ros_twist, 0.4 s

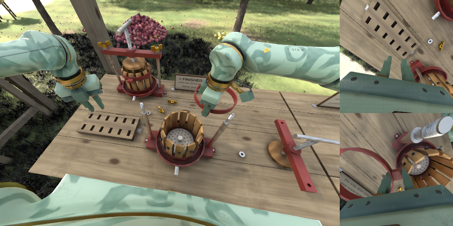R 425 -88 1017, -2 0 -100, -91 41 2, 29. L 373 332 1022, 1 0 -100, 50 -86 0, 26. Base. Head 9 54. Camera 137 11 1368, 58 9 -81, 15 -99 0

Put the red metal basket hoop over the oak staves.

right_twist: {linear: {x: -0.197, y: 0.103, z: 0.062}, angular: {x: 0.01, y: 0.01, z: 0.68}}
right_gripper: {position: 0.000}
left_twist: {linear: {x: 0.000, y: 0.000, z: 0.000}, angular: {x: 0.00, y: 0.00, z: 0.00}}
left_gripper: {position: 0.026}
cmd_vel: {linear: {x: 0.000, y: 0.000}, angular: {z: 0.000}}
head: {pan: 0.00, tilt: 0.00}
